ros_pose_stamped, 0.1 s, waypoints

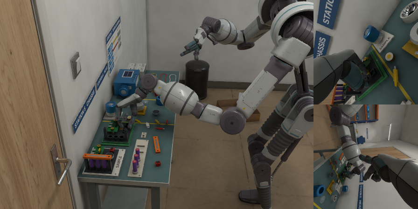R 548 -74 1103, 80 26 -55, -10 95 29, 0, tips 81 107 104, 25 70 156, 8 55 93. L 818 259 838, 1 47 -88, -100 -3 -3, 8, tips 22 -38 153, 23 -79 155, 8 -54 93. Base. Camera 504 1615 1807, 10 -85 -52, -99 -11 -1
right_pose: {position: {x: 0.5475, y: -0.0739, z: 1.1027}, orientation: {x: 0.020, y: 0.879, z: 0.156, w: 0.450}}
right_gripper: {position: 0.0000}
right_thumb: {thumb_x: 0.0810, thumb_y: 0.1070, thumb_z: 0.1042}
right_index: {index_x: 0.0248, index_y: 0.0704, index_z: 0.1565}
right_middle: {middle_x: 0.0084, middle_y: 0.0546, middle_z: 0.0930}
left_pose: {position: {x: 0.8176, y: 0.2585, z: 0.8376}, orientation: {x: -0.697, y: 0.674, z: 0.166, w: 0.179}}
left_gripper: {position: 0.0082}
left_thumb: {thumb_x: 0.0215, thumb_y: -0.0379, thumb_z: 0.1530}
left_index: {index_x: 0.0233, index_y: -0.0786, index_z: 0.1549}
left_middle: {middle_x: 0.0085, middle_y: -0.0543, middle_z: 0.0931}
base: {forward: 0.0000, left: 0.0000, turn_left: 0.000}

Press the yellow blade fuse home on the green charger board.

right_pose: {position: {x: 0.5485, y: -0.0738, z: 1.1033}, orientation: {x: 0.020, y: 0.880, z: 0.158, w: 0.448}}
right_thumb: {thumb_x: 0.0339, thumb_y: 0.0523, thumb_z: 0.0969}
right_index: {index_x: 0.0251, index_y: 0.0713, index_z: 0.1564}
right_middle: {middle_x: 0.0084, middle_y: 0.0545, middle_z: 0.0930}
left_pose: {position: {x: 0.8170, y: 0.2616, z: 0.8360}, orientation: {x: -0.694, y: 0.678, z: 0.179, w: 0.163}}
left_gripper: {position: 0.0080}
left_thumb: {thumb_x: 0.0215, thumb_y: -0.0378, thumb_z: 0.1530}
left_index: {index_x: 0.0234, index_y: -0.0793, index_z: 0.1554}
left_middle: {middle_x: 0.0083, middle_y: -0.0543, middle_z: 0.0934}
base: {forward: 0.0004, left: 0.0001, turn_left: 0.000}
